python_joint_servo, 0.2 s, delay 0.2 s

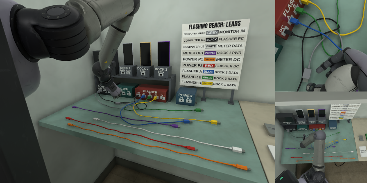R joints 125 39 14 121 49 47 65, 479 -257 82, 82 9 -57, -41 -61 -68, 14, tips 12 21 104, 12 57 105, 6 36 62, -8 34 55. Torso joints 810. Base. Camera -330 -268 362, 94 -13 -33, -16 -99 -5
arm.servo_j([2.180, 0.684, 0.245, 2.105, 0.854, 0.823, 1.130])
arm.gripper.move(0.014)
arm.move_thumb(0.012, 0.021, 0.104)
arm.move_index(0.012, 0.057, 0.105)
arm.move_middle(0.006, 0.036, 0.062)
arm.move_ring(-0.008, 0.034, 0.055)
torso.move(0.810)
base.move(0.000, 0.000, 0.000)

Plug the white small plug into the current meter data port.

arm.servo_j([2.279, 0.562, 0.027, 2.061, 0.865, 0.117, 1.479])
arm.gripper.move(0.013)
